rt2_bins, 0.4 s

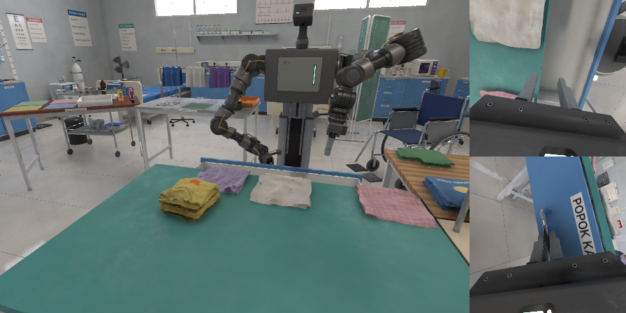R 336 -63 673, 74 55 -39, 46 0 89, 9. L 536 154 909, 7 -15 -99, -99 7 -8, 40. Base. Camera 1576 62 1277, -89 -25 -37, -27 96 0

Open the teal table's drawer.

0 119 128 128 128 128 128 255 128 128 128 128 128 128 162 128 128 128
